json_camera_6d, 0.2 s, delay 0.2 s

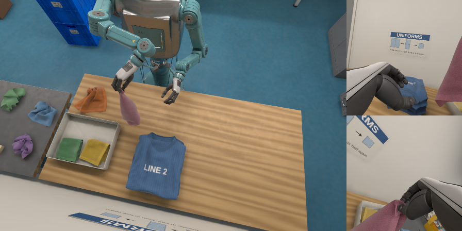R -243 -124 880, -36 63 69, -64 37 -67, 2, tips 14 42 122, 19 59 125, 4 59 125. L -50 -99 1095, -70 66 28, -38 -67 64, 36, tips 15 -22 125, 21 -72 126, 4 -73 125. Base. Camera 1982, -1 -37 -93
{"right": {"position": [-0.243, -0.124, 0.880], "rotation": [0.682, 0.679, -0.271, -0.639, 0.373, -0.673], "gripper": 0.002, "thumb": [0.014, 0.042, 0.122], "index": [0.019, 0.059, 0.125], "middle": [0.004, 0.059, 0.125]}, "left": {"position": [-0.050, -0.099, 1.095], "rotation": [-0.608, -0.338, -0.718, -0.377, -0.673, 0.636], "gripper": 0.036, "thumb": [0.015, -0.022, 0.125], "index": [0.021, -0.072, 0.126], "middle": [0.004, -0.073, 0.125]}, "base": [0.000, 0.000, 0.000]}

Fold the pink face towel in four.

{"right": {"position": [-0.248, -0.113, 0.868], "rotation": [0.674, 0.685, -0.278, -0.639, 0.351, -0.684], "gripper": 0.000, "thumb": [0.019, 0.067, 0.109], "index": [0.020, 0.040, 0.117], "middle": [0.005, 0.049, 0.120]}, "left": {"position": [-0.073, -0.112, 1.095], "rotation": [-0.790, -0.339, -0.511, -0.264, -0.564, 0.782], "gripper": 0.036, "thumb": [0.015, -0.021, 0.125], "index": [0.021, -0.072, 0.126], "middle": [0.004, -0.072, 0.126]}, "base": [0.000, 0.000, 0.000]}
